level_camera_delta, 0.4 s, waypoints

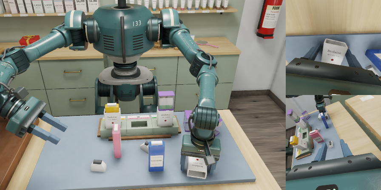R -240 443 515, 81 58 -8, -11 0 -99, 43. L 173 608 533, 0 100 3, -98 0 20, 80. Base. Camera 640, 0 52 85, 100 0 0

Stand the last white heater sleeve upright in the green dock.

R500500500 L500500500500500500476 B500500500
